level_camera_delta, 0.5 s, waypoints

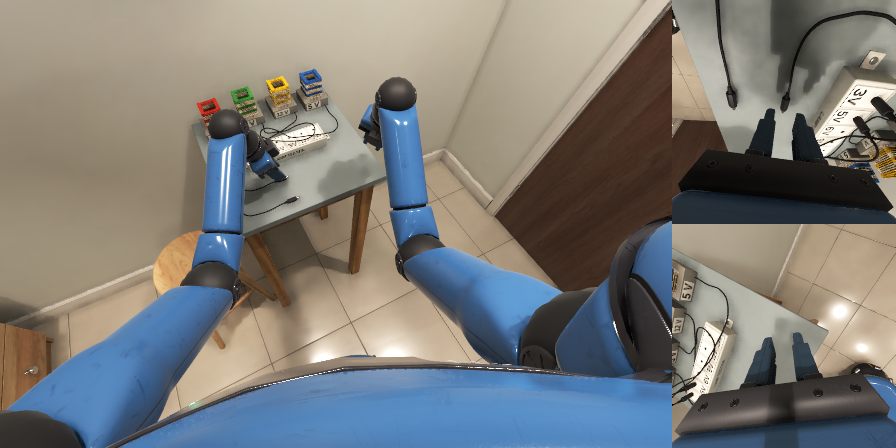R 101 595 608, -7 91 41, 87 25 -42, 26. L -163 643 546, 24 93 29, -45 -16 88, 26. Camera 1501, 0 86 51, 100 0 0

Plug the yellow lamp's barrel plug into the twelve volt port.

R500500500 L501541509493502496500
